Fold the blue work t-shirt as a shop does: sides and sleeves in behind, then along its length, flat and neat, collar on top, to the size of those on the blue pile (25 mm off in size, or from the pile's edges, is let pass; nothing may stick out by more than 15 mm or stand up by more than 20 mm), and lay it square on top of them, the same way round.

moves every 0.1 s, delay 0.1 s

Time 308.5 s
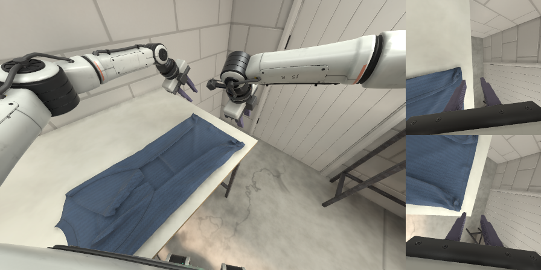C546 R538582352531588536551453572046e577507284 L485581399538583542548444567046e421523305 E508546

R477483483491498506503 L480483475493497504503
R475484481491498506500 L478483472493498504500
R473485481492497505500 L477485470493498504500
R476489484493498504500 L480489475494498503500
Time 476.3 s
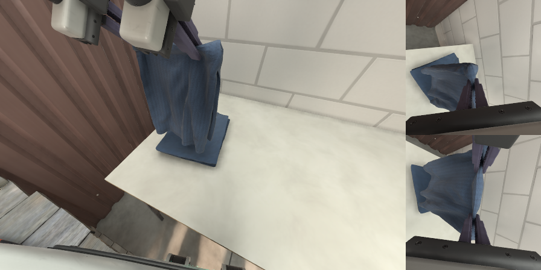C546 R496519336530561573529421555008e548478268 L465519352542562566528421555009e378508271 E508546

R501500500 B500500514
R502500500 L501500500 B500500506
hold
hold
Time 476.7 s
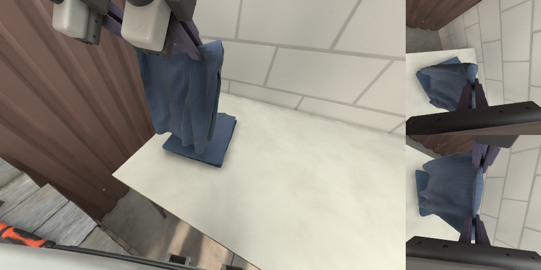C546 R497519336530561573529421555008e549478268 L465519352542562566528422555009e378508272 E508546

hold
hold
L500500500
hold
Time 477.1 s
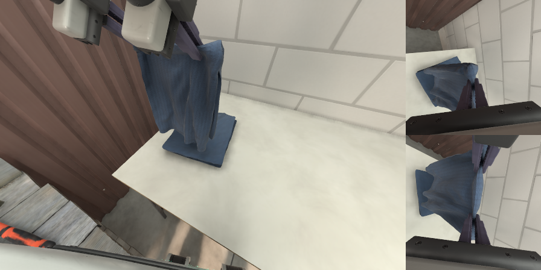C546 R497519336530561573529421555008e549478268 L465519352542562566528422555009e378508272 E508546

hold
hold
hold
hold
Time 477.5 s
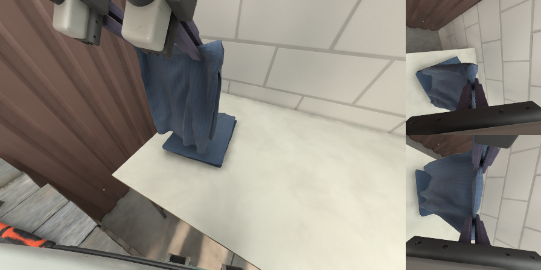C546 R497519336530561573529421555008e549478268 L465519352542562566528422555009e378508272 E508546

hold
hold
hold
hold
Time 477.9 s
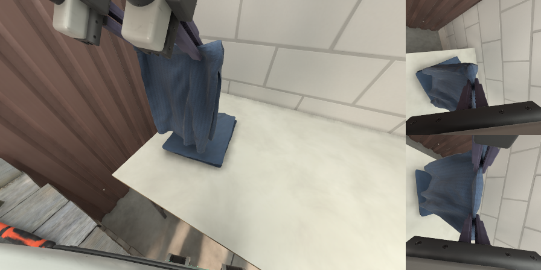C546 R497519336530561573529421555008e549478268 L465519352542562566528422555009e378508272 E508546

hold
hold
hold
hold
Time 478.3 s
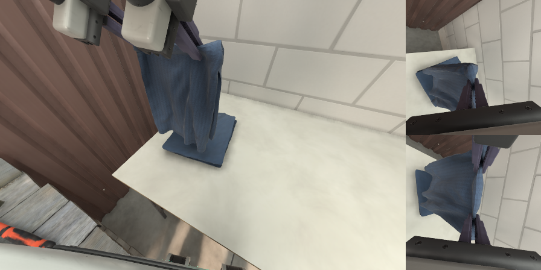C546 R497519336530561573529421555008e549478268 L465519352542562566528422555009e378508272 E508546

hold
hold
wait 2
R504499505500499499500 L503499503501499500500
R508498511501498499500 L507497507501498500500
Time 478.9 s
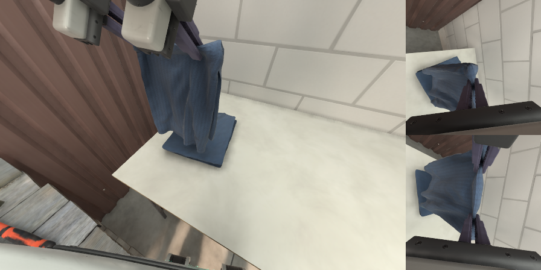C546 R497519336530561573528421555008e549478268 L465519352542562567528421555009e378508272 E508546

R514497517502496498500 L512497512502497499500
R517496521502495498500 L514496516503496499500
R518496523502495498500 L515496518504495500500
R518496523502496497500 L515496518504495500500
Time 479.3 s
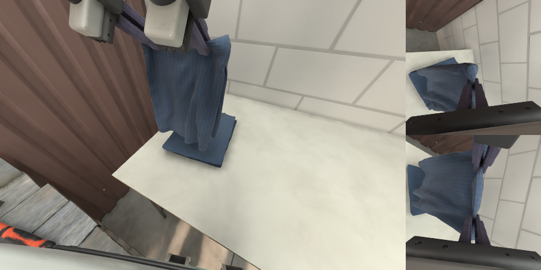C546 R502518343528559576524419554008e555478269 L470518357540560570526420554009e382506276 E508546

R518496523503496497500 L515496518504496499500
R517497523503495498500 L515496519504496499500
R517498522503495498500 L515498520504495499500
R518499522502495497500 L515498520504496500500e518492511
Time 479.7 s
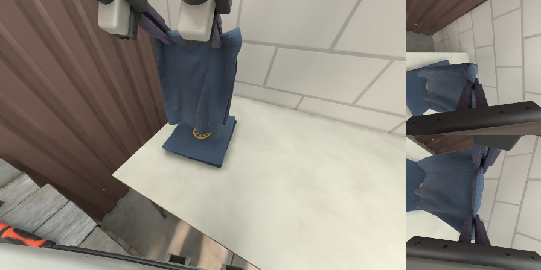C546 R510516354524555580517417552008e564481271 L477516366535555576522417551009e391502283 E508546

R516499523502497497500 L514499521504498500500e517493510
R515499524503498498500 L513499522503499499500
R512500525503499498500 L511500524503500499500
R511499526503499498500 L510499526504500500500
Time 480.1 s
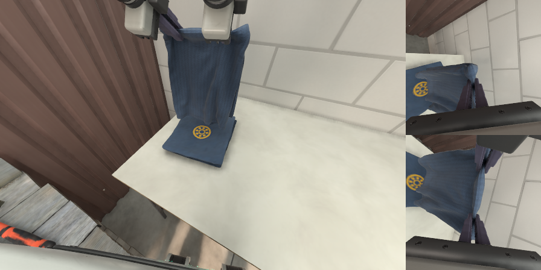C546 R517516365522551583512414550008e568484273 L483516376532552579520414547009e398500288 E508546

R509500527502499497500 L508499527504500500500
R508499528502499497500 L507500529503500500500
R507499529503499498500 L507500530503501500500
R507500529503499498500 L507499530504501500500
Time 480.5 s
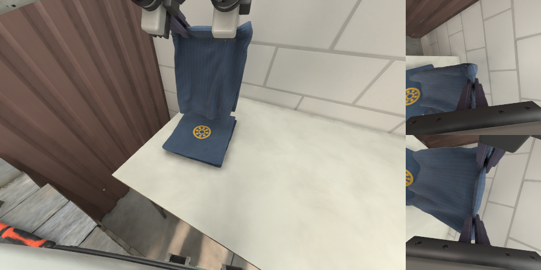C546 R521516375523549584509413548008e567487275 L487516386533549581521413544009e404501292 E508546

R507500528503499498500 L507499529504500500500e517502509
R507499528503500498500 L507500528504500500500e518502509
R508500528503500498500 L508500528504500499500e518504509
R509500528504499498500 L509501528504500499500
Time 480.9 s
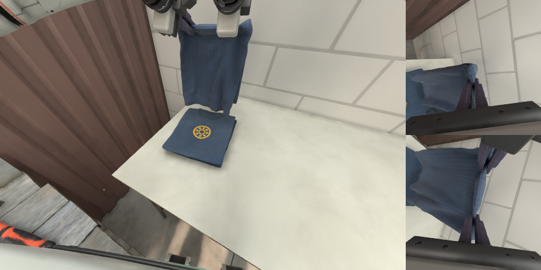C546 R525516390524545586506411544008e562493280 L491516401534545583522411539009e414503297 E508546

R510502528504499498500 L509502528504500499500
R510504528504500498500 L510503528505500499500
R509506528504500498500 L509505528505500499500
R509507527504500498500 L508507528504500499500
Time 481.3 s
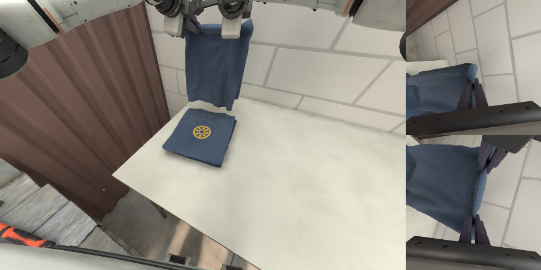C546 R529518402525539589504408540008e557500283 L495518413534540585521408534009e424508302 E508546

R508508526504499498500 L508508526504500499500
R507509524503499498500 L508509524505499499500
R507513522503500498500 L507512522504499499500
R506517519 L506516519503500499500
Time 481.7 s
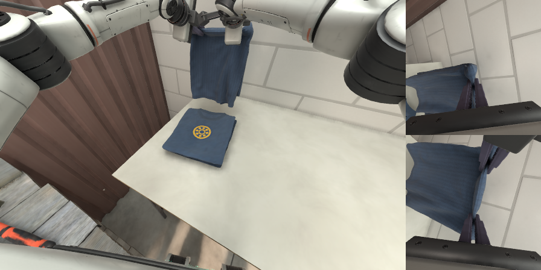C546 R533522413525535590501407536008e549509286 L499522424535535587520407529009e435514305 E508546

R505516514502500499500 L504516515
R503513509 L503513510
R502507504 L501506504
L500501501
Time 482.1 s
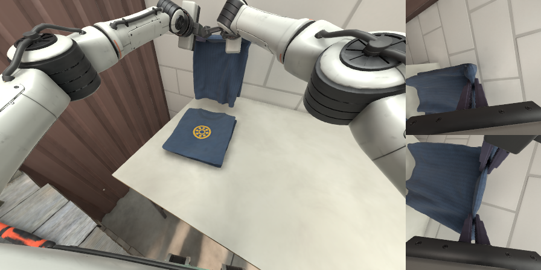C546 R535528419525533591500406534008e544516287 L501529430535533588520406527009e441518306 E508546

hold
hold
hold
hold
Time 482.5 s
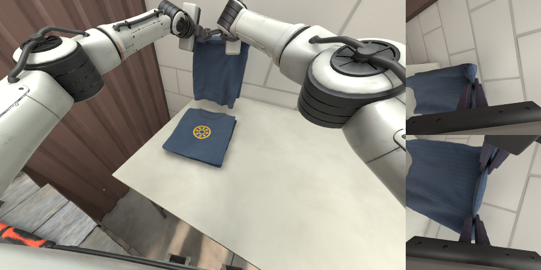C546 R534529419525533591500406534008e544516287 L501529430535533588520406528009e441518306 E508546

hold
hold
hold
hold
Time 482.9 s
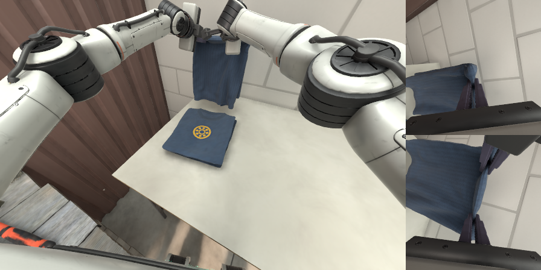C546 R534529419525533591500406534008e544516287 L501528430535533588520406528009e441518306 E508546

hold
hold
hold
hold
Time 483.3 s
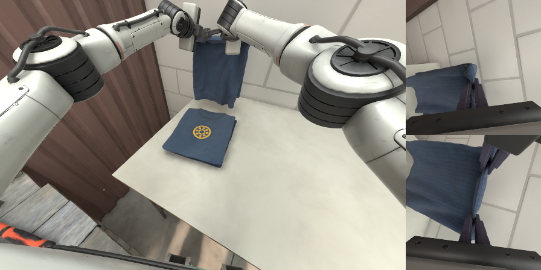C546 R534528419525533591500406534008e544516287 L501528430535533588520406528009e441518306 E508546

hold
hold
hold
R500507500 L500507500
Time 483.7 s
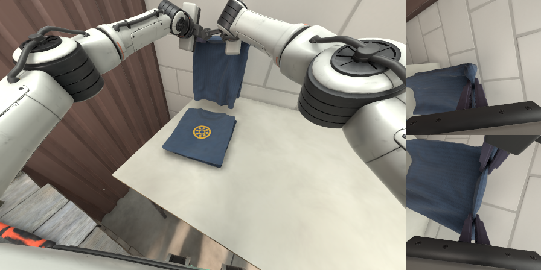C546 R534529419525533591500406534008e544516287 L501528430535533588520406528009e441518306 E508546

R499515500500500500500 L499515500
R499520498500500501500 L498520499500500501500
R497519495499500501500 L497519495e487502501
R496513488 L496515488499500501500e480496499
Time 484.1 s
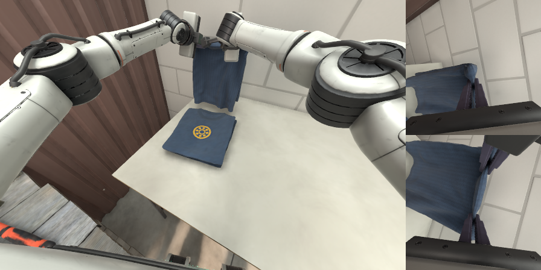C546 R534536418525534591501406535008e549516288 L500536429535534588521406528009e437520306 E508546

R493508481498500500500 L493509481498500500500
R492506474497500501500 L491505474498500500500
R491506471497501501500 L490505471498500501500
R491506472497501501500 L490506472497500501500
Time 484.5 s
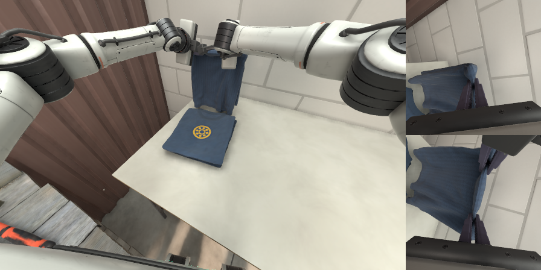C546 R530540408524537590502407537008e559509287 L496540419534536587521407530009e423517304 E508546

R492507474497500500500 L491507474497500501500
R492509476497500500500 L492508476497500501500
R492509476497500501500e506489496 L492509476497500501500
R492511476497500501500 L492510477497500501500
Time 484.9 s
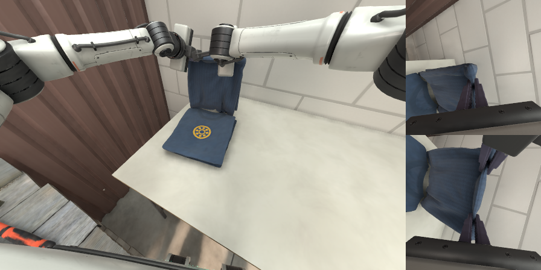C546 R526543397524541588503409541008e563504285 L493543408534541585523409535009e413517301 E508546

R492511477497500501500 L492511477
R493514478497500501500 L492513478498500501500
R493514479497500500500 L492515479497500501500e485499493
R493515479497500500500 L493516479497500501500
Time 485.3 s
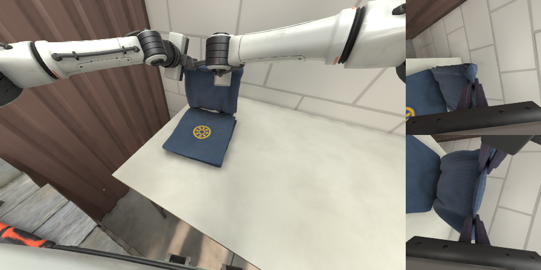C546 R524548388523544587504410544008e565502284 L490548399533543584524410537009e407518299 E508546

R493516479497501501500 L493516479497500501500
R493517480 L493517480497500500500
R493518480497500501500 L493517481497500500500
R493518480 L493517481497500501500
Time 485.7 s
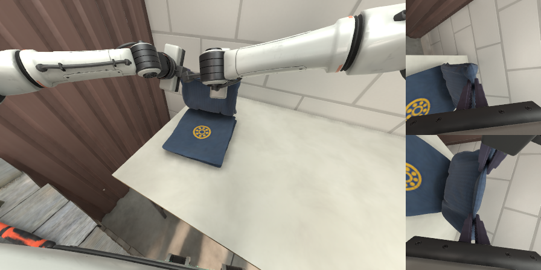C546 R520555379523547585506412547008e566502284 L487555390533547582525412541009e401519296 E508546

R493517481498500501500 L493518480
R494518481498501501500 L493519481498499500500
R494519481498501501500 L494519482498499500500
R494520482498500501500 L494519482498499500500
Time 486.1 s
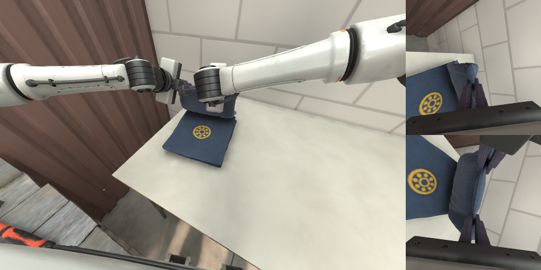C546 R517564369523550584508414550008e566504285 L483564381532550580525414544009e395523293 E508546

R494520482498500501500 L494519482498500500500
R494520483498501501500 L494520483498500500500
R494520483 L494521483498499500500
R494521483e493505502 L494521483e493506495
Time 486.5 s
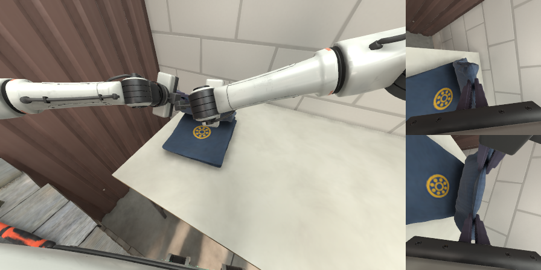C546 R515573362522552582509415552008e565507286 L481573373532552579525415546009e391527291 E508546

R495521484499500501500e493505502 L494521484499500500500
R494521484 L495521485498500500500
R495522484 L495522484
R495523485499501501500 L494522485
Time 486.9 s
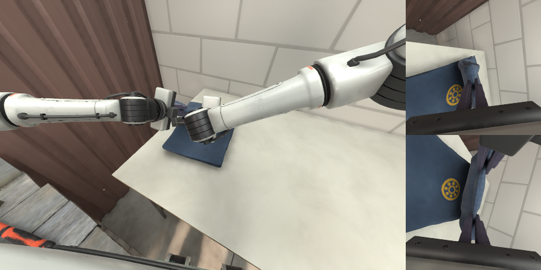C546 R512582355522553582510415552008e562510287 L478582366532553578525416548009e388531288 E508546

R495522485 L495522485499500499500
R495522485 L495522486499499499500
R495522486501500500500 L495523486500499499500
R495523487502501501500 L496523486501499498500
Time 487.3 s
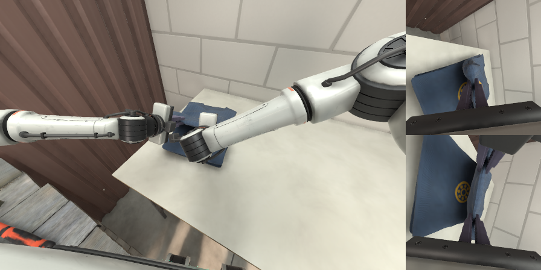C546 R510592348522553582511415552008e558516289 L476592360532553578523415548009e385537286 E508546

R495524486502501501500 L495523486502499497500
R495522485503501501500 L495523485502499497500
R495520485504501500500 L495521485502499497500
R495516487503501500500 L496516487503499497500
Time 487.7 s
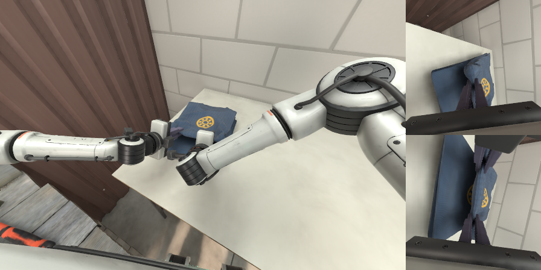C546 R508601343523550584513413548008e554522290 L474601354532550580520413546009e384543283 E508546

R497512490503501500500 L496511490502499498500
R498506495 L498506495501499499500
hold
hold
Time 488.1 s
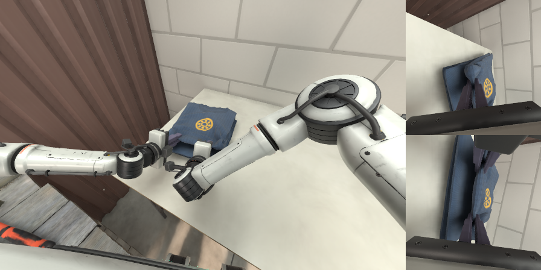C546 R507605340524546586513411544008e549527290 L473605351533547582517412543009e382547281 E508546

hold
hold
R500500497500500501500 L500500498500500499500
R500500495 L499500495
R500501493 L498500492e498498498
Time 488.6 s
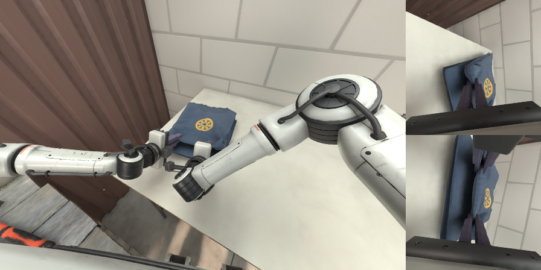C546 R507605339523547585514412544008e549527290 L473605350533546582517411543009e382548281 E508546

R499501491501500500500 L498500491500500499500
R499501490 L498500491
R498501490 L497501491501500499500
R498501490 L497501491501499498500
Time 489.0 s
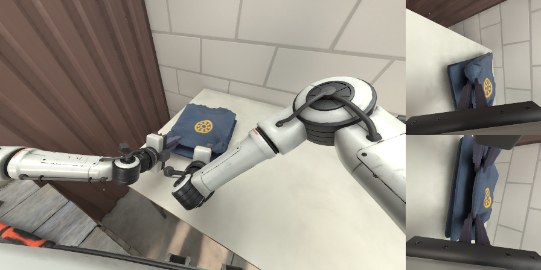C546 R506605335523546586514411544008e548528290 L472605346534545582516411543009e380548279 E508546

R498501490501501500500 L497501491
R497501491 L497501491
R497501491501500500500 L497501491501500499500
R498501493 L497502493
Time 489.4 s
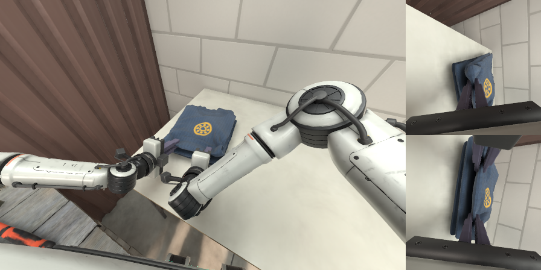C546 R505606331523544586514410542008e546530290 L471606342534544583514410542009e379549276 E508546

R498501495 L498502495
R499501497 L499500497
hold
L499500500
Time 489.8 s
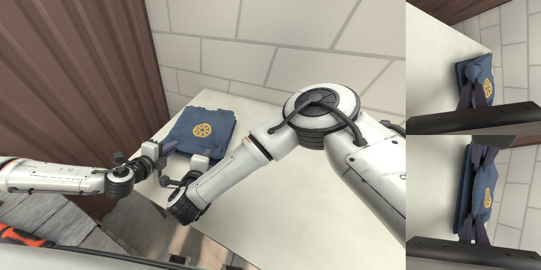C546 R505606329523544587514410542008e545530289 L471606341534544583514410541009e378549275 E508546

hold
hold
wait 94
R501495502 L501495502499500500500
R501488505499500500500 L502488505498500501500
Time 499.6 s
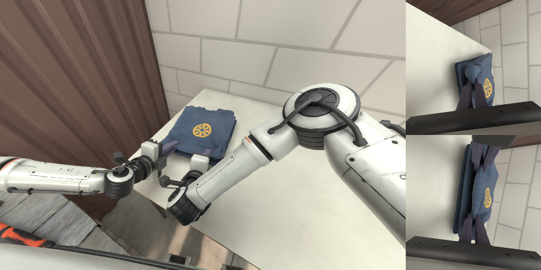C546 R505605330523544587514410542008e546529289 L471606341534544583514410542009e378549276 E508546

R503481509497500500500 L502480509498500502500
R504476511496500500500 L503476512497500502500
R504474512496500500500 L504474512497500502500
R504473512496499499500 L504473512497500503500e504480509
